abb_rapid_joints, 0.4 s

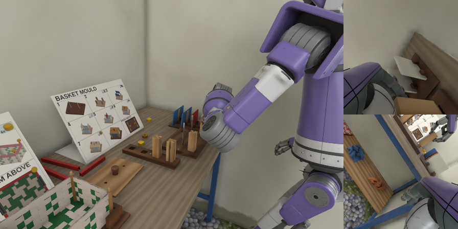R joints -54 19 -4 118 7 -1 -28, 96 -201 769, 31 -18 -93, 80 58 15, 96, tips 15 -12 123, 21 106 124, 4 106 125, -13 107 122. L joints 32 34 -46 120 19 -62 -17, 429 66 916, 46 21 -87, -42 91 -1, 24, tips 15 -26 124, 24 -65 126, 6 -65 125, -10 -42 56. Torso joints 515. Base. Camera -193 823 1303, 71 -61 -36, -64 -77 4
T_ROB_R: MoveAbsJ [-53.9,18.5,-3.7,118.3,7.1,-0.9,-27.7], vmax, fine, tool0;
T_ROB_R: g_MoveTo 96.0;
T_ROB_R: Set_thumb [15.0,-12.1,123.1];
T_ROB_R: Set_index [21.1,105.7,124.2];
T_ROB_R: Set_middle [4.0,106.4,125.3];
T_ROB_R: Set_ring [-12.5,106.7,121.6];
T_ROB_L: MoveAbsJ [32.2,34.2,-46.2,119.9,19.2,-62.0,-17.1], vmax, fine, tool0;
T_ROB_L: g_MoveTo 24.1;
T_ROB_L: Set_thumb [14.7,-25.9,124.2];
T_ROB_L: Set_index [23.7,-64.6,125.5];
T_ROB_L: Set_middle [6.5,-65.5,125.0];
T_ROB_L: Set_ring [-10.1,-42.2,55.9];
Set_torso [515.4];
Set_base [0.0,0.0,0.0];

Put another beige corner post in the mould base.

T_ROB_R: Set_thumb [14.9,-12.0,123.1];
T_ROB_R: Set_index [21.1,105.6,124.3];
T_ROB_R: Set_ring [-12.6,106.7,121.6];
T_ROB_L: MoveAbsJ [31.0,33.9,-46.2,119.0,17.7,-60.7,-16.5], vmax, fine, tool0;
T_ROB_L: g_MoveTo 9.5;
T_ROB_L: Set_thumb [16.6,-43.0,119.7];
T_ROB_L: Set_index [22.1,-54.6,122.6];
T_ROB_L: Set_middle [6.0,-58.1,122.2];
T_ROB_L: Set_ring [-10.1,-42.3,55.9];
Set_base [-0.1,0.2,0.0];
